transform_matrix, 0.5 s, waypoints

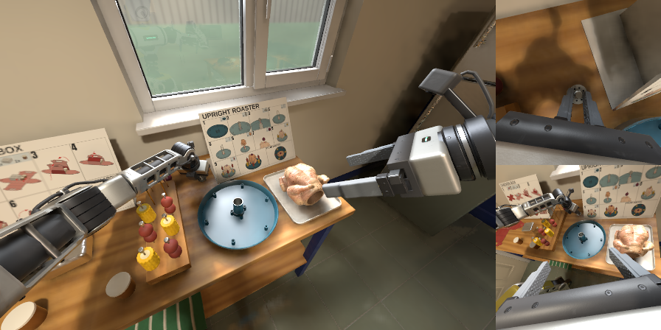R 354 -135 352, 37 63 -68, 80 -59 -11, 110. L 629 270 24, 39 0 -92, 1 -100 0, 19. Base. Head 6 41. Camera 124 9 557, 75 8 -66, 11 -99 0
right matrix: 0.473 0.800 0.369 0.354 0.503 -0.589 0.633 -0.135 0.723 -0.114 -0.681 0.352; gripper: 0.110
left matrix: 0.920 0.012 0.391 0.629 0.011 -1.000 0.004 0.270 0.391 0.001 -0.920 0.024; gripper: 0.019
base: 0.000 0.000 0.000
head: 0.108 0.718

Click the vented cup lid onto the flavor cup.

left matrix: 0.921 0.012 0.390 0.627 0.011 -1.000 0.005 0.269 0.391 0.000 -0.921 0.041; gripper: 0.000
